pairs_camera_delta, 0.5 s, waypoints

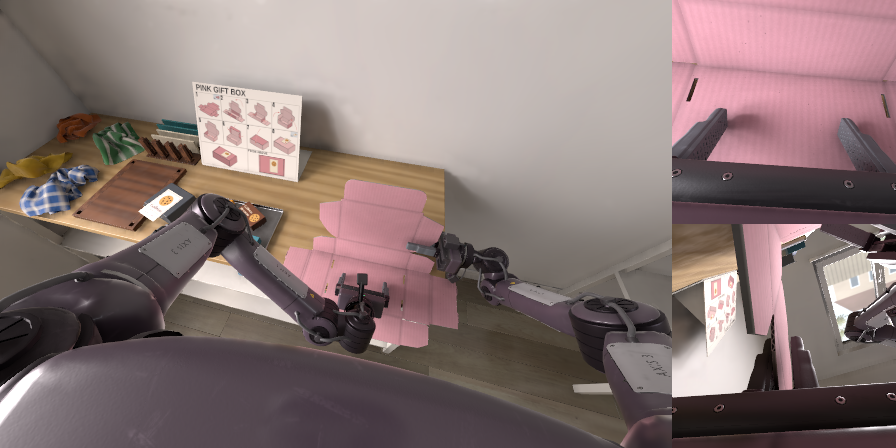R 209 54 676, -97 -22 13, -24 61 -76, 13. L 80 169 704, 18 -26 95, 97 19 -13, 110. Base. Head 12 55. Camera 1552, 0 -57 -82

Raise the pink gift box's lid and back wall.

R: position x=-8 y=+37 z=-30 rotation rx=+15.1 ry=+10.2 rz=-9.7 grip=+13 | L: position x=-3 y=+5 z=+7 rotation rx=-1.2 ry=-0.3 rz=+0.7 | base forward=-1 left=+0 turn_left=-0.1
